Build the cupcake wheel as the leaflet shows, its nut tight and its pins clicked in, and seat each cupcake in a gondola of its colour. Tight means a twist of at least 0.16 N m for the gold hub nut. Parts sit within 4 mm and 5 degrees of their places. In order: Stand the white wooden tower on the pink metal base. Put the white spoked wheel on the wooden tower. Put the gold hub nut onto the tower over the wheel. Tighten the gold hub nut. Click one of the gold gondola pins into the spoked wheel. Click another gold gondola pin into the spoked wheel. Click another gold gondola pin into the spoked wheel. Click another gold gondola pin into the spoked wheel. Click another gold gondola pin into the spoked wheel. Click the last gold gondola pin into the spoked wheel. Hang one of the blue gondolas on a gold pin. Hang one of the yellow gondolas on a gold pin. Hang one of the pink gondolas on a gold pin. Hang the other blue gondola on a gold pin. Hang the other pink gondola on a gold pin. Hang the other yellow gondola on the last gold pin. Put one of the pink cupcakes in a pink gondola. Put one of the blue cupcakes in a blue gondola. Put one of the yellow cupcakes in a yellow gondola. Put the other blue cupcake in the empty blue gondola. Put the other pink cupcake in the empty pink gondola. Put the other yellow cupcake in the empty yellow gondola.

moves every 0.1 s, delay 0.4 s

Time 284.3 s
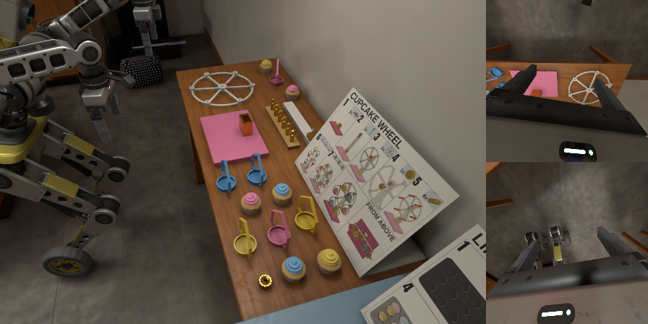C545 R411638425500600500506500400110e353582382 L426619506500600500494500600110e388595559

hold
B500500496
B500500487
B500500474
R500500499 L500500499 B500500461
B500500450
R499500499 L500500499 B500500441
L500500499 B500500434
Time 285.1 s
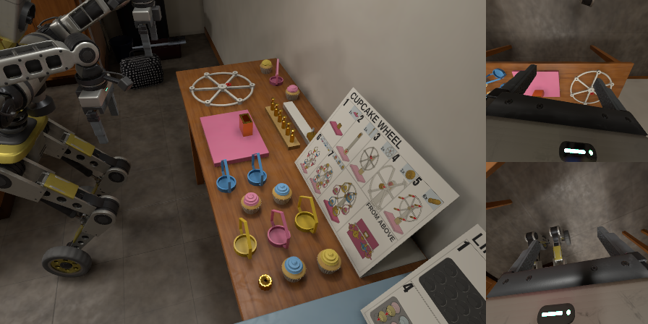C545 R408638420500600500500500400110e349582381 L427619500500600500500500600110e391595556

B500500429
B500500427
B500500427
B500500429
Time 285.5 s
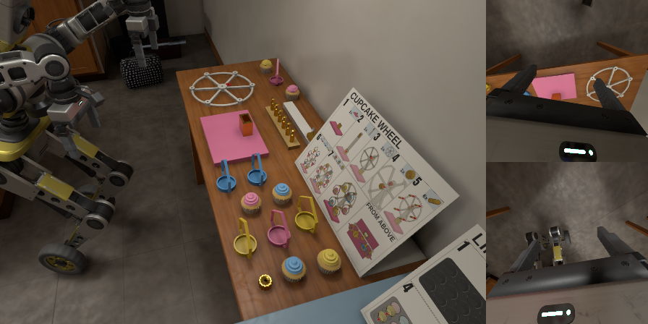C545 R395638405500600500484500401110e329582376 L428619481500600500516500599110e401595541

B500500434
B500500441
B500500450
B500500461
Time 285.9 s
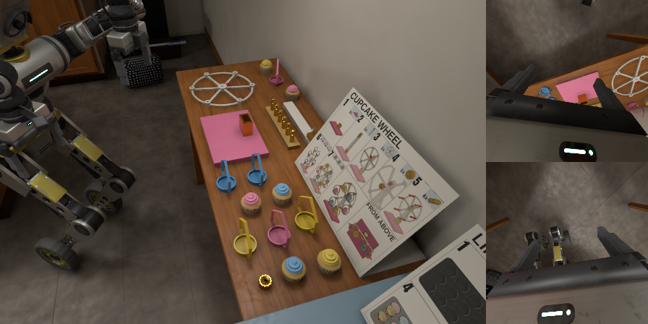C545 R374638389500600500462500407110e303582376 L423619456500600500537500593110e411595520

B500500473
R501500500 L500500501 B500500486
R502500501 L501500501 B503500495
R501500501 L501500501 B511500496
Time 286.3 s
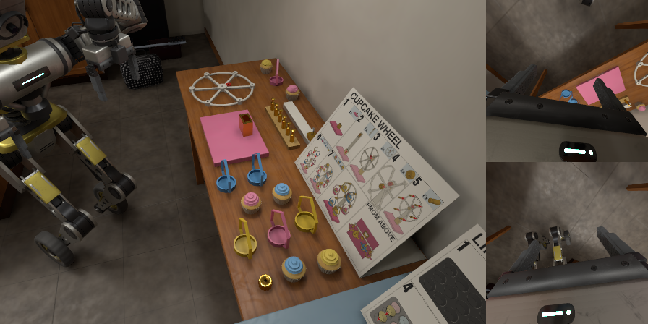C545 R357638381500600500448501414110e285582379 L416619439500600500552500586110e414595504

B523500492
B536500487
B546499483
B553499480
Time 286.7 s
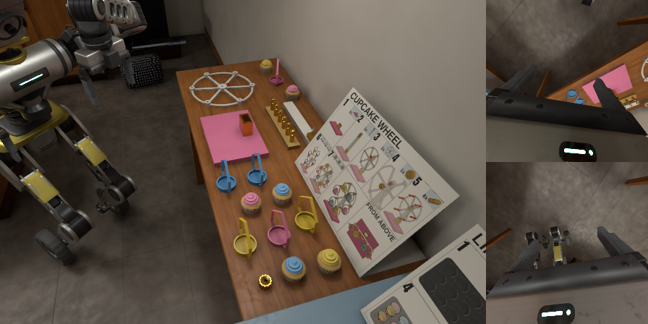C545 R357638378501600500445500416110e284582379 L417619435500600500555500584110e416595501

B559499478
B562499477
B562498477
B560498477
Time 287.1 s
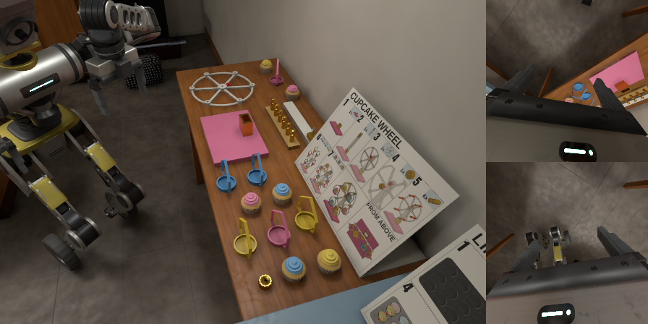C545 R368638364500600500441500419110e294582370 L432619417500600500559500581110e433595485

B556499479
B549499482
B540499485
B530500488
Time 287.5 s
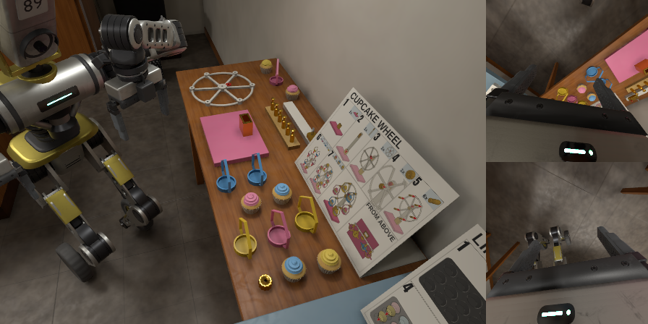C545 R382638345500600500435500424110e308582355 L449619393500600500565500576110e455595461

B518500493
hold
B502500507
B506500518
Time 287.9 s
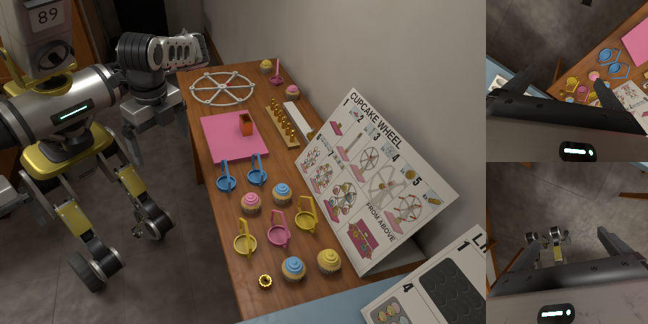C545 R389638333500600500432500426110e317582345 L458619379500600500568500574110e469595443

B512501530
R502501499 L502501500 B517501540
B521501550
B524501558
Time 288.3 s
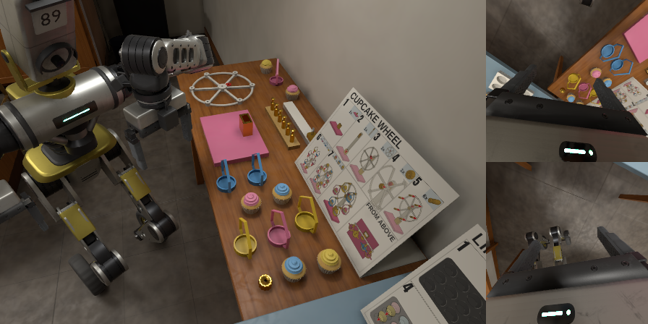C545 R393638332501600500434500425110e322582343 L461619379500600500566500575110e471595443

R501500500 B526501565
B528502570
L500500501 B530502574
B530502576
